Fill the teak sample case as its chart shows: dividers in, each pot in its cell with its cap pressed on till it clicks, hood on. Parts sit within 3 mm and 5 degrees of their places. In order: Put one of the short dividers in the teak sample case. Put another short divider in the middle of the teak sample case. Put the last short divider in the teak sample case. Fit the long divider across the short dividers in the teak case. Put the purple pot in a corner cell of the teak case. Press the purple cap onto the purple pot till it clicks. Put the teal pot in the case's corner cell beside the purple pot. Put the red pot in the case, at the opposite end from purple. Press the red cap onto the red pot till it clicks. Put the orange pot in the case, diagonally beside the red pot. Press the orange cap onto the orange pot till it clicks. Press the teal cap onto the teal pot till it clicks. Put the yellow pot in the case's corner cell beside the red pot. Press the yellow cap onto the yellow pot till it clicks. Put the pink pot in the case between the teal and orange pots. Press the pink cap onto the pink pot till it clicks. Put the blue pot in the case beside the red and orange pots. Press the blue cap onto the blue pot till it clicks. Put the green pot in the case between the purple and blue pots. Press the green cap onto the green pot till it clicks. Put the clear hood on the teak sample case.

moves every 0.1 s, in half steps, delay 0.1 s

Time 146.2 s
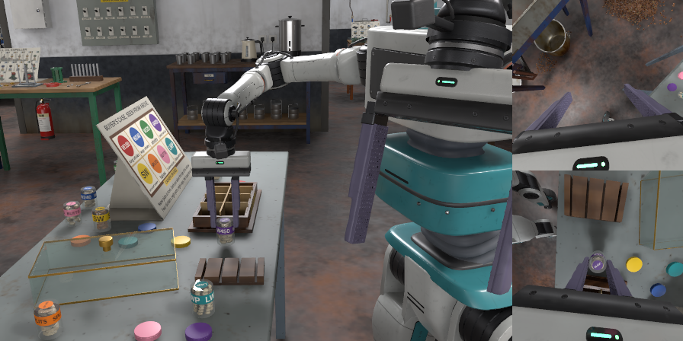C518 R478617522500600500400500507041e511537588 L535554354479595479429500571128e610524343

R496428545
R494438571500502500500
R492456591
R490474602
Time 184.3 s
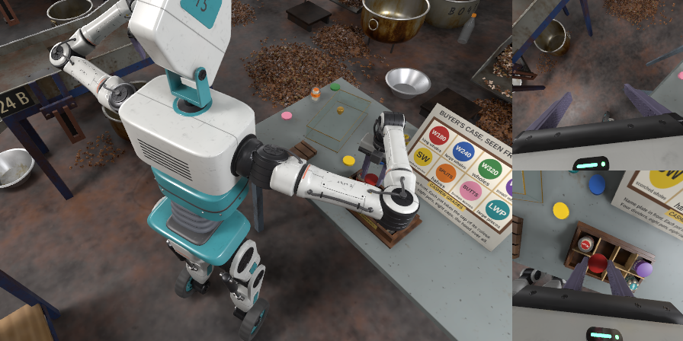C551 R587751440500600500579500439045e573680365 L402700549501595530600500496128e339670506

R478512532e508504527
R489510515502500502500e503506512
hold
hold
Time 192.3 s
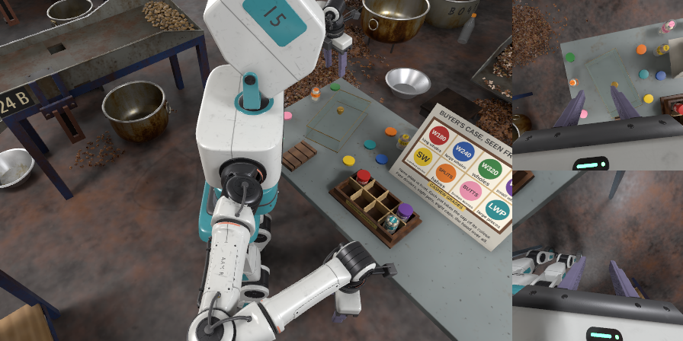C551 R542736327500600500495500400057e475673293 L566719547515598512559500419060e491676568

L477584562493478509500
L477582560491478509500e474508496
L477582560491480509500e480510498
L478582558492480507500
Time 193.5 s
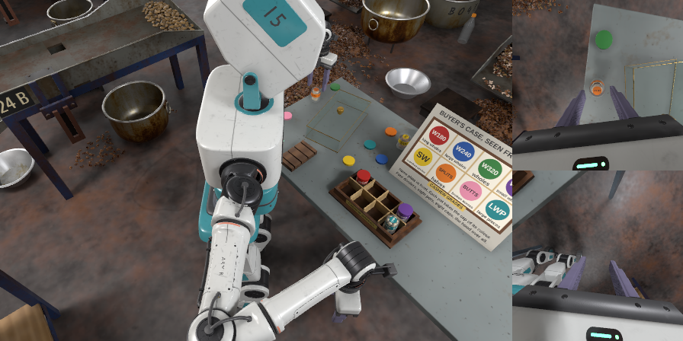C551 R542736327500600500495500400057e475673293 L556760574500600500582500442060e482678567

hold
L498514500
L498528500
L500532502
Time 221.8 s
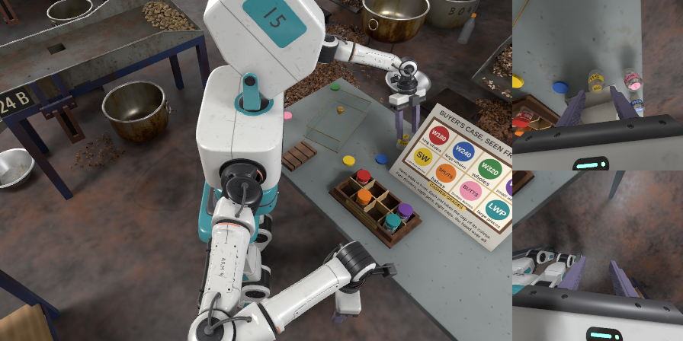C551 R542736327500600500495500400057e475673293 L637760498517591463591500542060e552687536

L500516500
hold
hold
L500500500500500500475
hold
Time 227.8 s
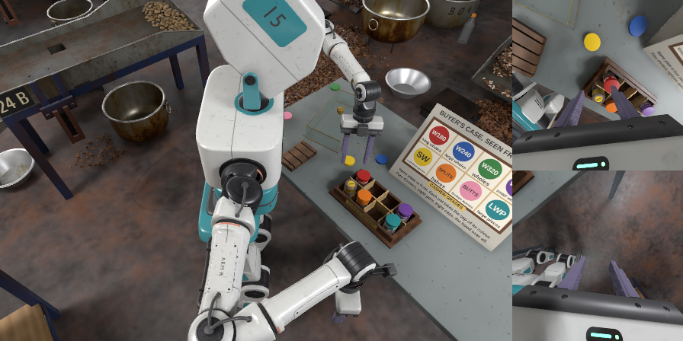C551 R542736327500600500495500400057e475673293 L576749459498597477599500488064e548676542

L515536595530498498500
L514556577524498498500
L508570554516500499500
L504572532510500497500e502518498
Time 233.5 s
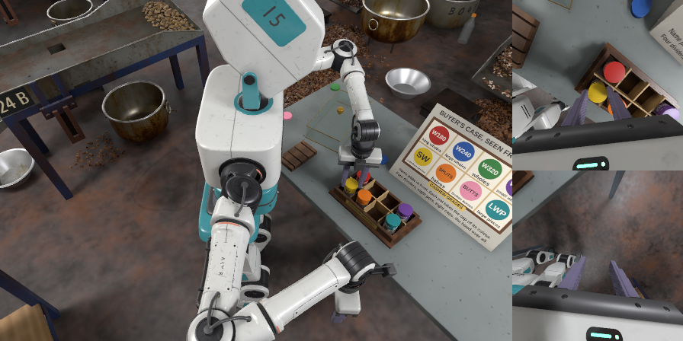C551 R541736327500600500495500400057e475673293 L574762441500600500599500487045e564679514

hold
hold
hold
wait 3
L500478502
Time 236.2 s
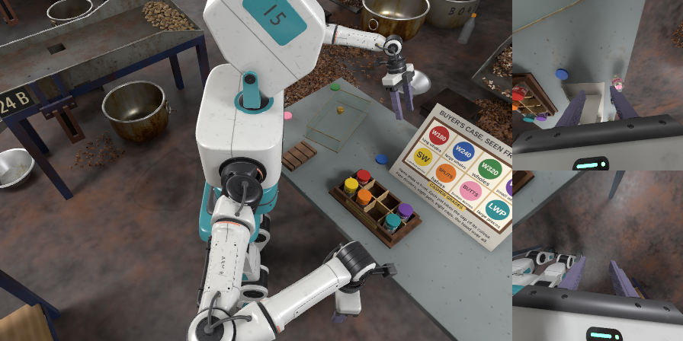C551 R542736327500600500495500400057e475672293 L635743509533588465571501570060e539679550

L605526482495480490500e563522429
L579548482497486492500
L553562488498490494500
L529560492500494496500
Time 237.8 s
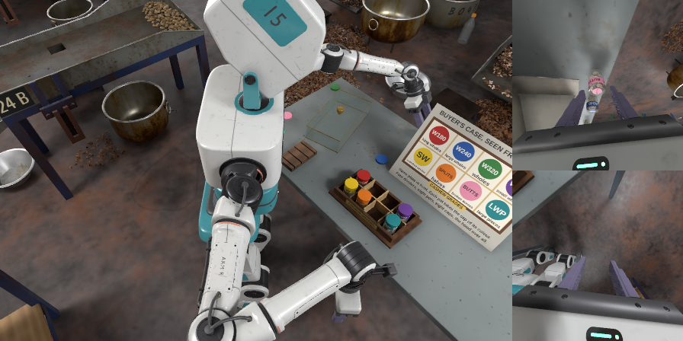C551 R542736327500600500495500400057e475672293 L660763506546583468558500581060e556691528

hold
hold
L500500500500500500475
hold
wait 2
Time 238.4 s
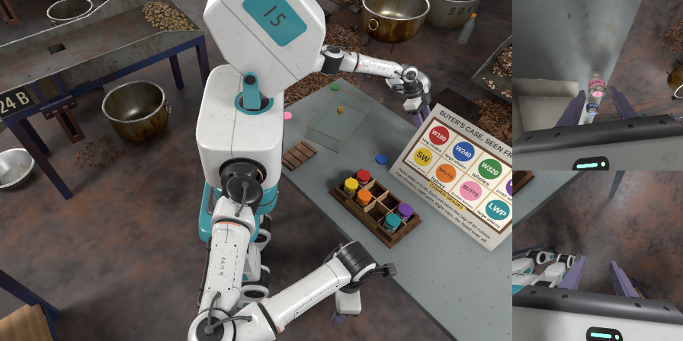C551 R542736327500600500495500400057e475672293 L660765506546583468558500581060e556692527

hold
hold
L500500500500500500494
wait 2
L500480500
L498456500
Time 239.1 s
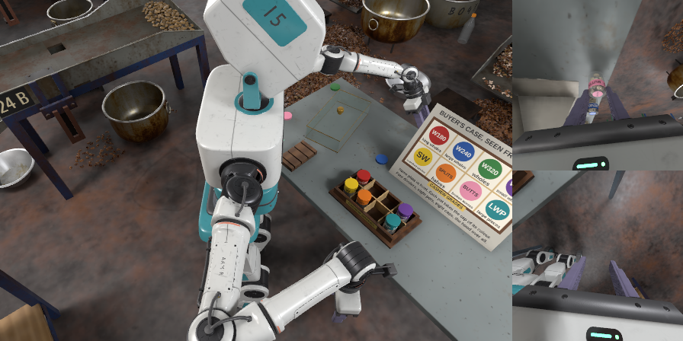C551 R542736327500600500495500400057e475672293 L660765506546583468558500581041e556692527

L496426500
L494408498498500500500
L486398499
L476398498
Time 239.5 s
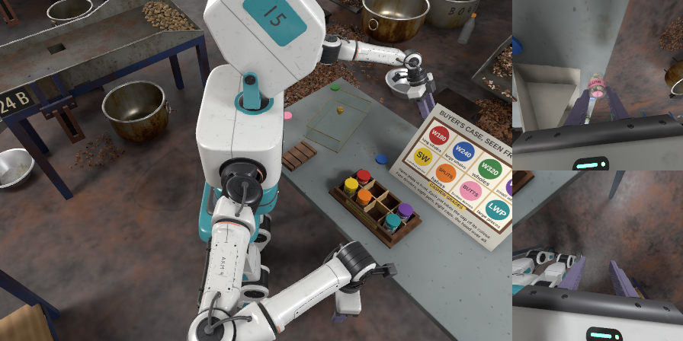C551 R542736327500600500495500400057e475672293 L659748506546583467558500582041e554685533

L460402497
L441414495
L419442492
L403468488
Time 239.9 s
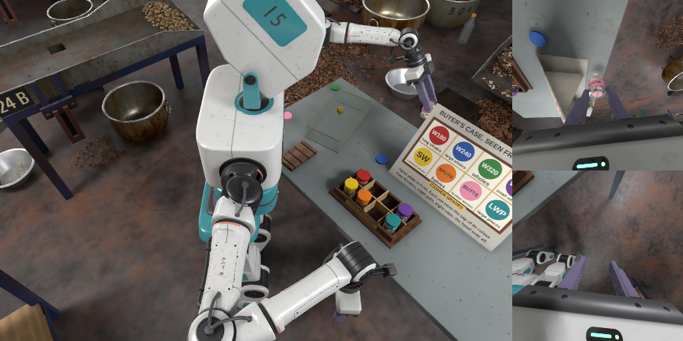C551 R542736327500600500495500400057e475672293 L649728505547582468557500582041e546676544

L400488474
L404498455500504502500
L415504434e464492523
L424502420e481490512
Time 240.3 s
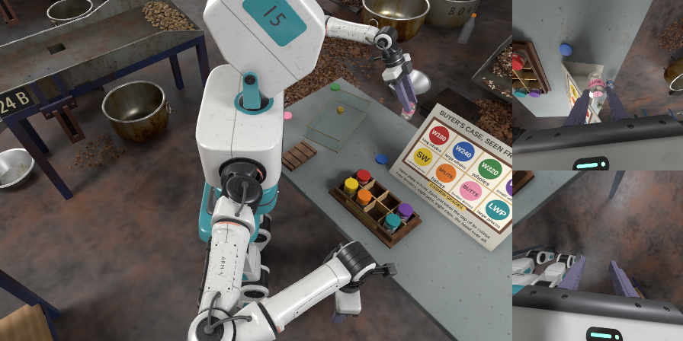C551 R542736327500600500495500400057e475672293 L628725498546582468558499581041e532674556

L435500411e500496500
L443502408498502502500e511494493
L450502404
L454500401
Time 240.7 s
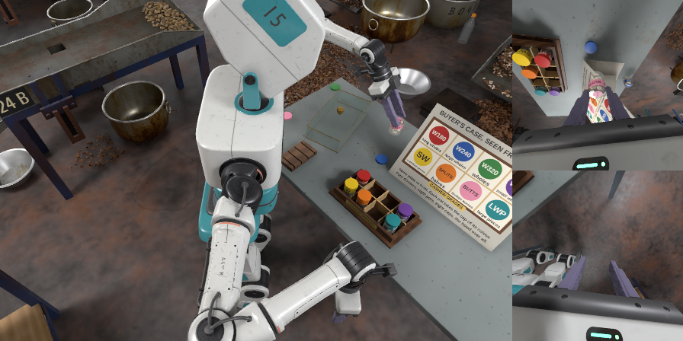C551 R542736327500600500495500400057e475673293 L614725479546583467559500581041e531672556

L458500399500502500500
L462500397
L464500397498502500500
L466500396e559488439
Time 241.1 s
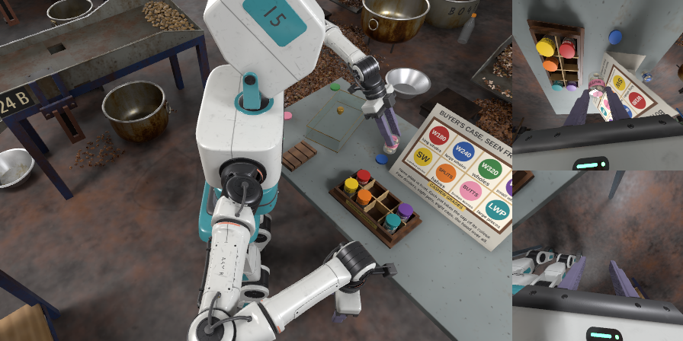C551 R542736327500600500495500400057e475673293 L606725460545583467559500580041e541671549

L468502396500502500500e561486431
L472504398500502500500e560490419
L472516398e556500415
L474530404498502500500e548506416
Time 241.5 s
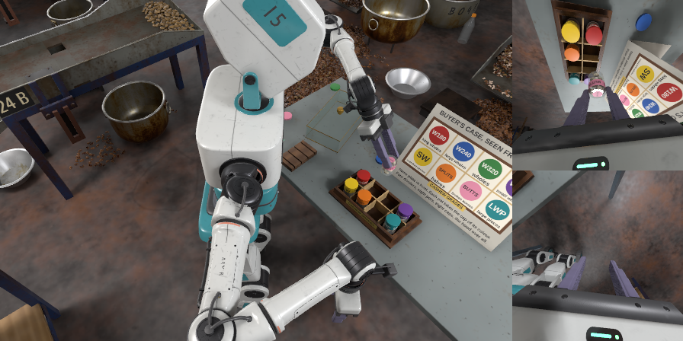C551 R542736327500600500495500400057e475673293 L598726434545583466560500580041e554668534

L478546419e537520429
L483560439
L489572459
L492576475
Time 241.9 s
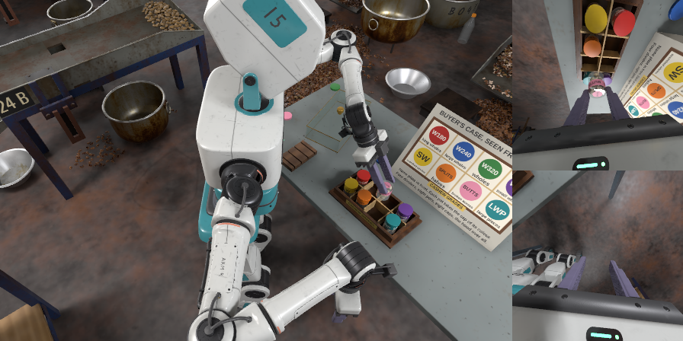C551 R542736327500600500495500400057e475673293 L594737418544583466561500579041e563672517

L495562488
L498544496
L500522500
L500506500
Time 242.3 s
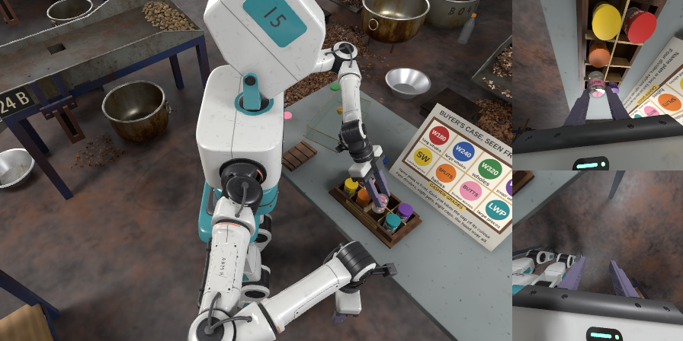C551 R542736327500600500495500400057e475673293 L593749416545583465561501579041e564681513

hold
hold
L500516500
L498534500
L498546500e499520492
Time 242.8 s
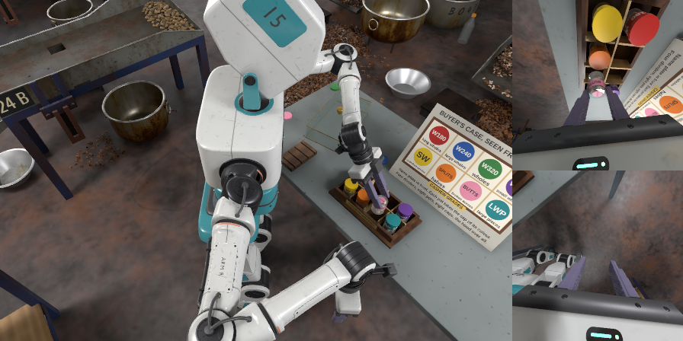C551 R542736327500600500495500400057e475673293 L593752416544583465561501579041e564682513

L500548502
L500536500
L498524500502500500515
L500510500502500500512
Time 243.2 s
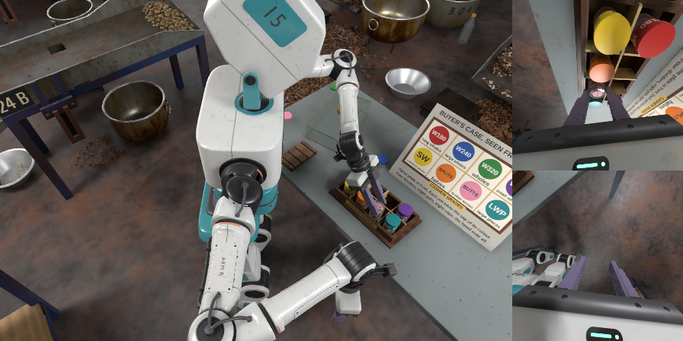C551 R542736327500600500495500400057e475673293 L593761416544583465561501579041e563687512

hold
hold
hold
hold
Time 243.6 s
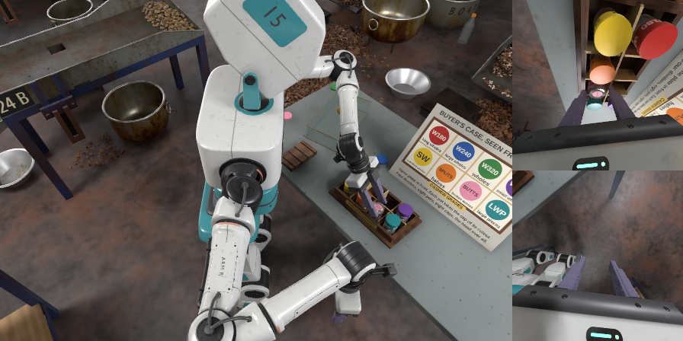C551 R542736327500600500495500400057e475673293 L593762416544583466561500579053e563688512

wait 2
L500480502
L499460508500500500511
L489456537502500504500
L477466570505500508500e481464562
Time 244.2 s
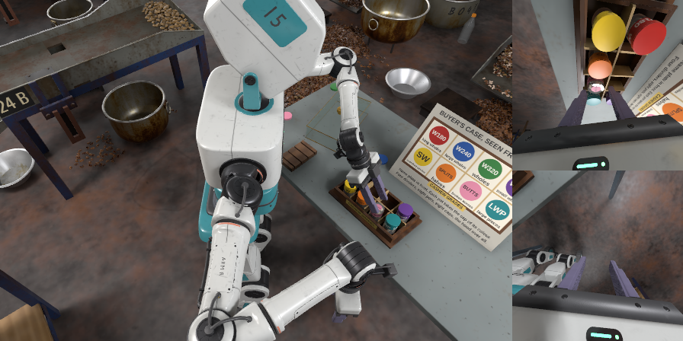C551 R542736327500600500495500400057e475673293 L592756417544583466561500579053e563686513

L471480595507500510500e468468581
L468494605509500509500e459472587
L466500607509500511500
L466502607509500511500
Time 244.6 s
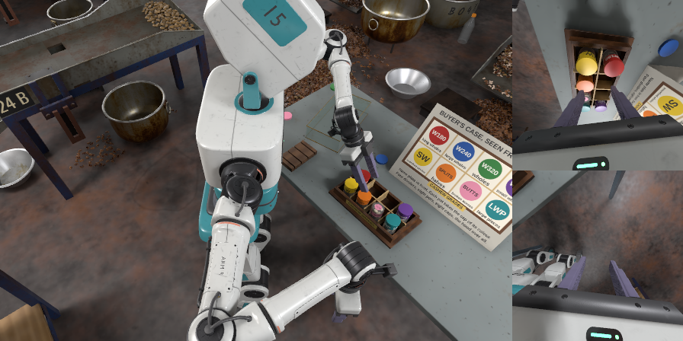C551 R542736327500600500495500400057e475672293 L586753438539587470561500579064e557679529

L462504607509498511500
L460504607509498511500
L458504606509500511500e421486572
Re500496502 L456504604509500511500e413486567
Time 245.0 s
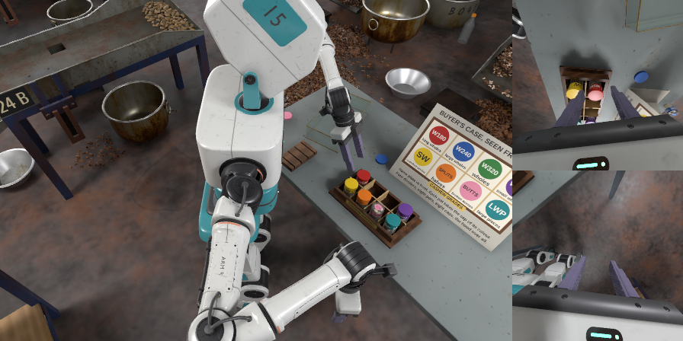C551 R542736327500600500495500400057e475672293 L578753461532592476560500580064e542676547

L452502604509500511500e404492558
L448504602509500511500e398500554
L448504600509500511500
L446502601509498511500
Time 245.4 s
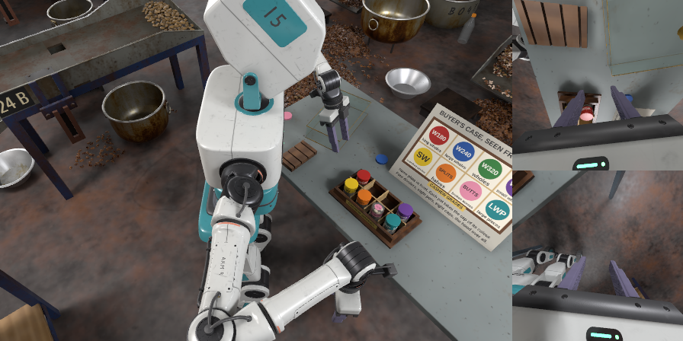C551 R542736327500600500495500400057e475672293 L569753481526595480560500580064e521675561

L442502599511498513500
L441502597511500511500
L439502597509500511500
L435502595509500513500
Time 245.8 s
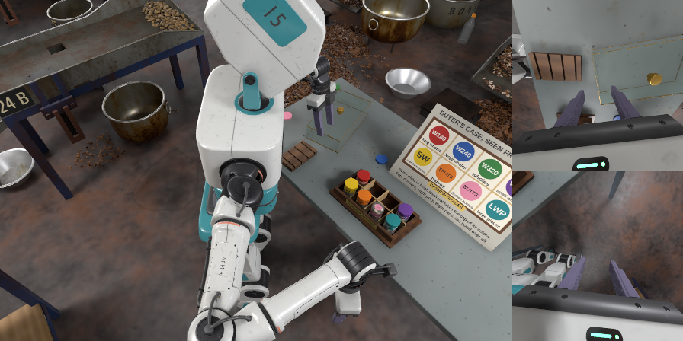C551 R542736327500600500495500400057e475672293 L555753505517598487560500580064e496677568

L433502593509500511500e393514486
L433502591509498511500e396516480
L429504590509498511500
L429506590509500511500
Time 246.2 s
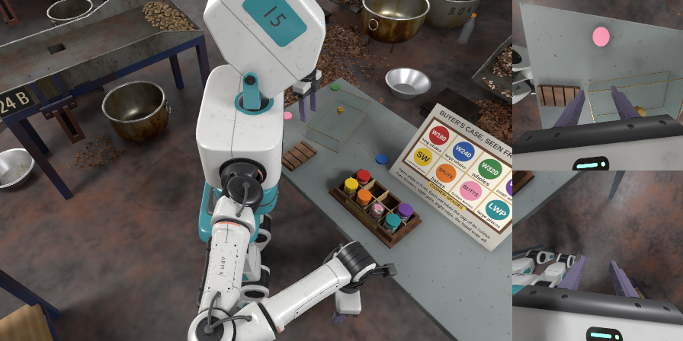C551 R542736327500600500495500400057e475672293 L540754525510599493559500580064e471680565

L430516586509500511500
L436530577509500511500e440492473
L449550560507500510500e464498481
L465562543506498506500e487498491
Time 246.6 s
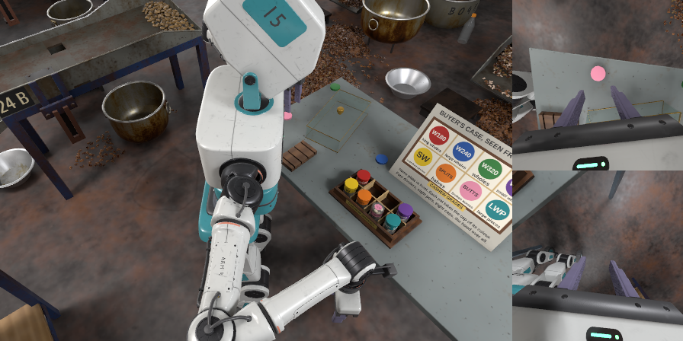C551 R542736327500600500495500400057e475672293 L526759542502600498560501580064e453679558

L482556525e502496500
L493542511502500502500e504502504
Re500504500 L498522502e506504502
Le504500502
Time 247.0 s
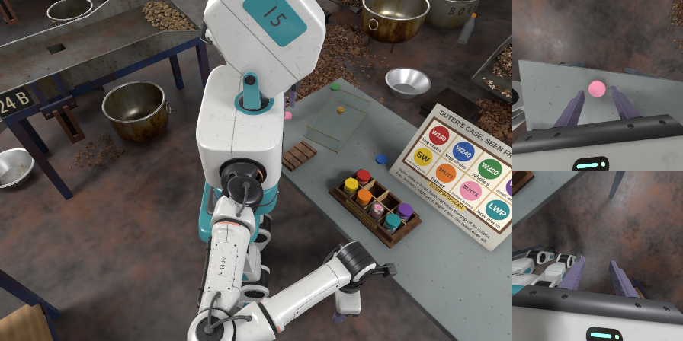C551 R542736327500600500495500400057e475672293 L522769547500600500559500581064e452679558

hold
hold
L502514498
L500528496
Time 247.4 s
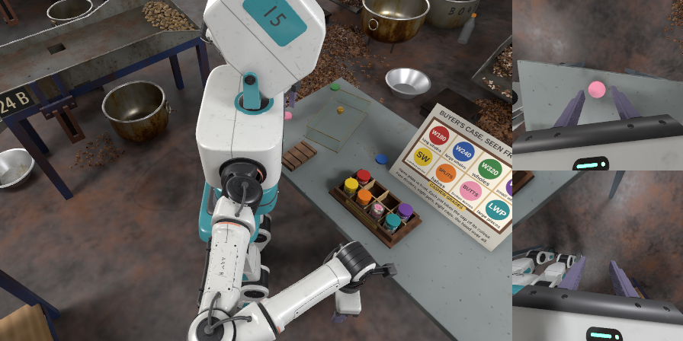C551 R542736327500600500495500400057e475673293 L522770547500600500559500581064e452679558

L500534498
L500528498
L500516500
hold
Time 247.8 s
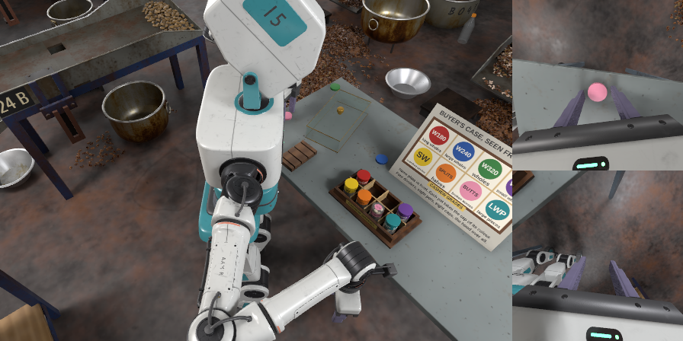C551 R542736327500600500495500400057e475673293 L522777546500600500559500581064e455679559

hold
L500500500500500500472
hold
hold
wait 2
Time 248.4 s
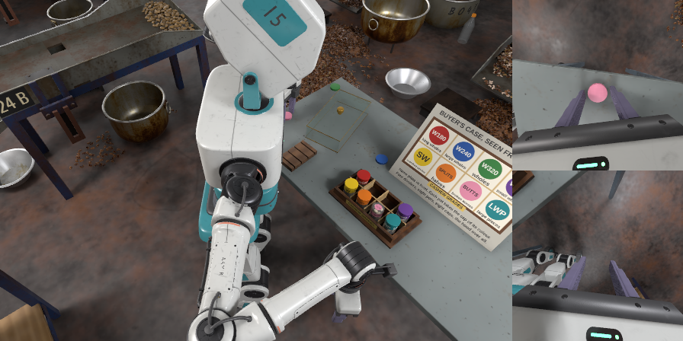C551 R542736327500600500495500400057e475673293 L522777546500600500559500581060e455679560

hold
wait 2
L500480500
L502456498e481498491
L507432489e483504491
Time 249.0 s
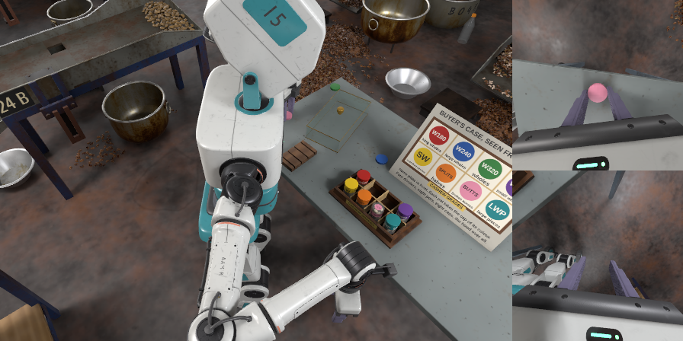C551 R542736327500600500495500400057e475673293 L522775546500600500559500581045e454679559

L518418477
L533422459
L547436440
L561456427
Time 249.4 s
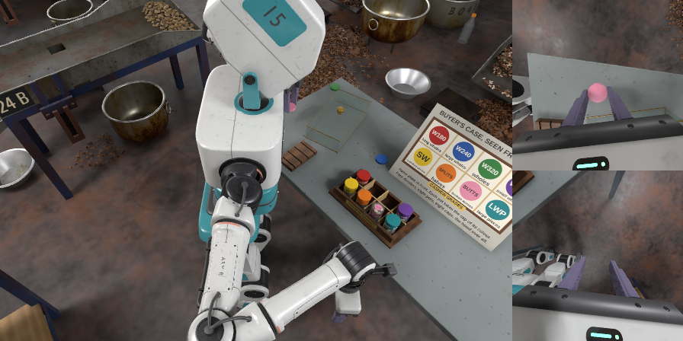C551 R542736327500600500495500400057e475673293 L526759541500600500559500581045e455679559

L566476419
L568490416
L568496414498502498500
L565498413
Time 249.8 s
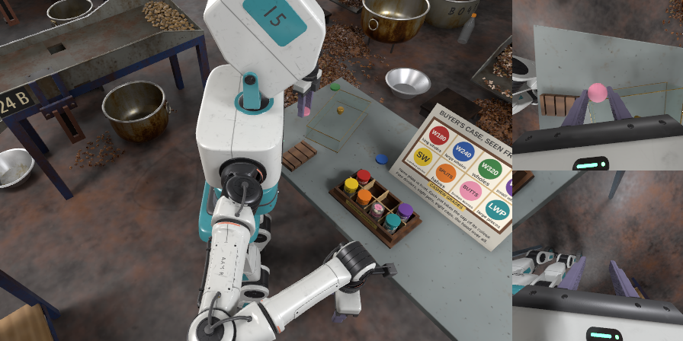C551 R542736327500600500495500400057e475673293 L540753524499600501559500581045e480678567

L561498411
L559496409
Re500500502 L559496407e631484462
L557496407e624482450
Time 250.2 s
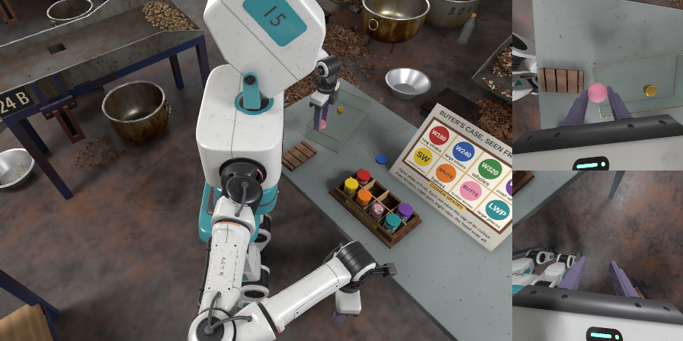C551 R542736327500600500495500400057e475673293 L554752505500600500560500580045e510676565

L553496408e612486443
L549498404e603490436
L549498402
L547496402
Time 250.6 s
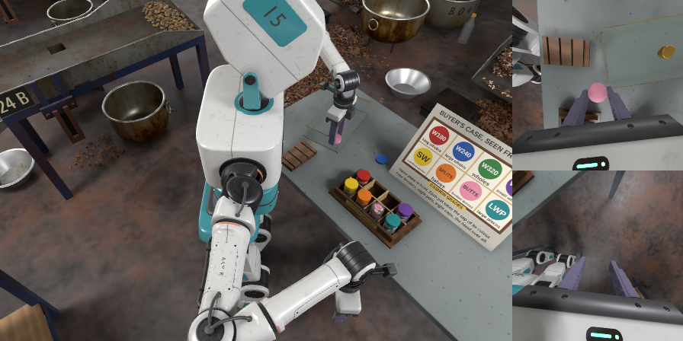C551 R542736327500600500495500400057e475672293 L565751484500600500560500580045e536672552

L543496402
L540496401498502498500
L538498399e559496411
L536496397
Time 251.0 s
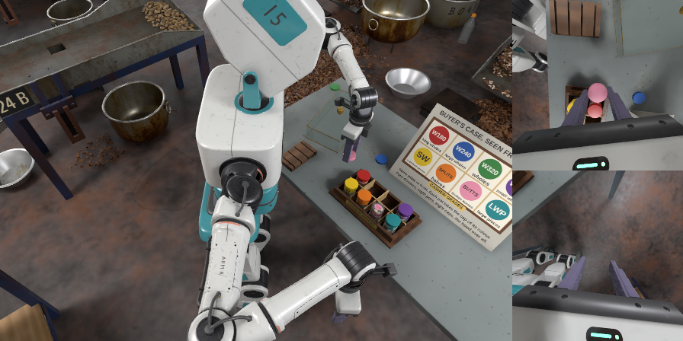C551 R542736327500600500495500400057e475672293 L575751463500600500560500580045e554672534

L534496397
L530498397
L530498397
L528502401
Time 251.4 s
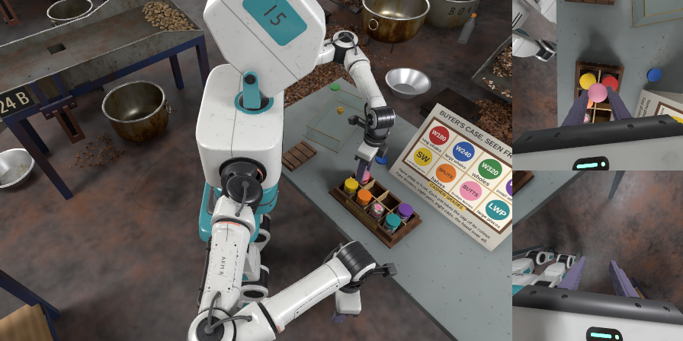C551 R542736327500600500495500400057e475672293 L582750440499600500560500580045e564672512

L525508412500502500500
L519512436
L513516463
L507512485
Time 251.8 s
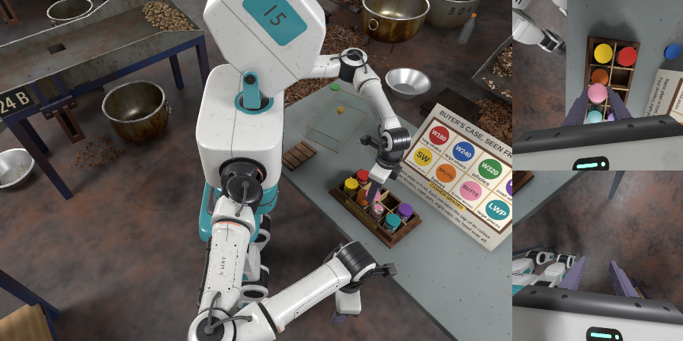C551 R542736327500600500495500400057e475672293 L587751421499600501561500579045e567674492

hold
hold
hold
hold
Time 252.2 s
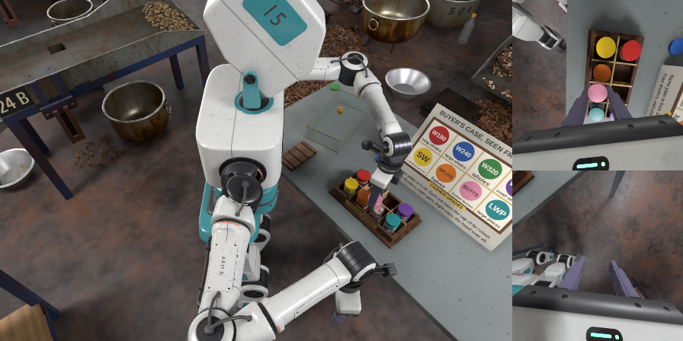C551 R542736327500600500495500400057e475672293 L588753419500600500561500579045e567675490

L513510493
L523522484
L521528484
L513528491
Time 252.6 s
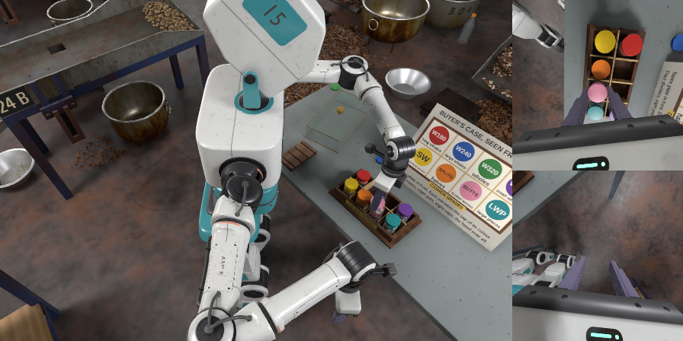C551 R542736327500600500495500400057e475672293 L590755417499600500561500579045e567677488

L506526496
L502524500
L500522500
L500520500
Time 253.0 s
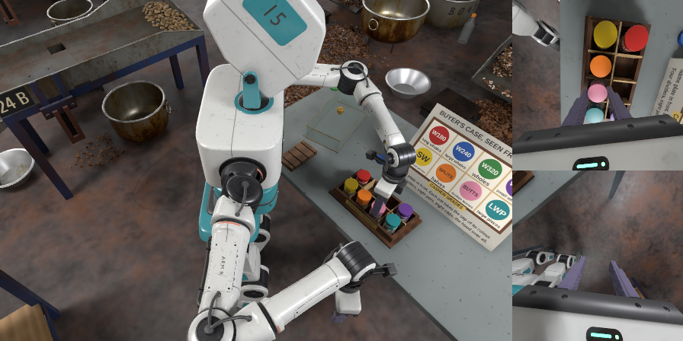C551 R542736327500600500495500400057e475672293 L592761416499600500561500579045e567680485

L500518500
hold
hold
L500508500
L500502502500500500515
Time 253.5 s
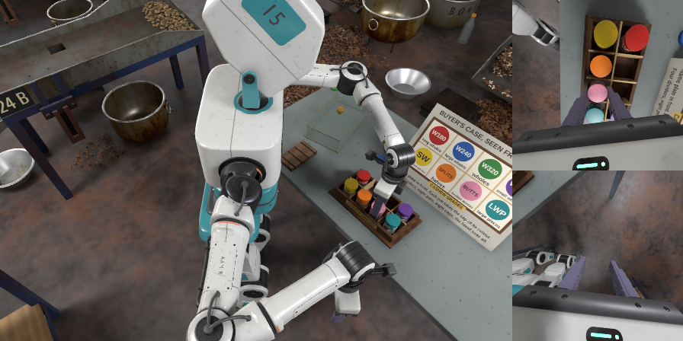C551 R541736327500600500495500400057e475672293 L592761416500600500561500579045e567680485

L500500500500500500512
L500498500
hold
hold
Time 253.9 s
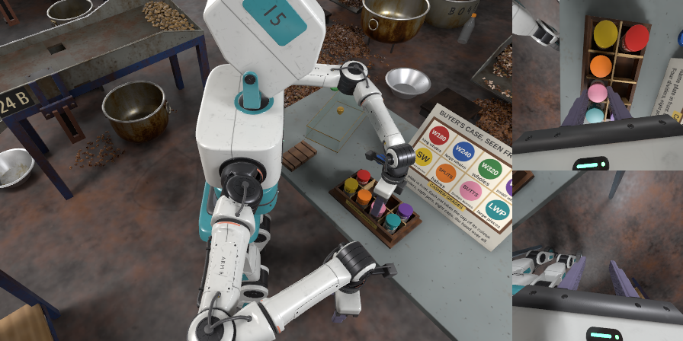C551 R542736327500600500495500400057e475672293 L592761416500600501561500579049e567680485

hold
hold
hold
L498482504
L495462512498500500500
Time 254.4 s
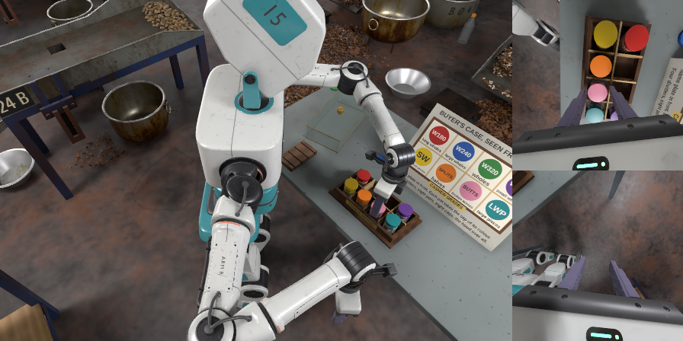C551 R542736327500600500495500400057e475672293 L592761416500600500561500579057e567680485

L485446535498504498500
L473442560498508496500
L466440575496510494500
L464444581496510496500e482462600
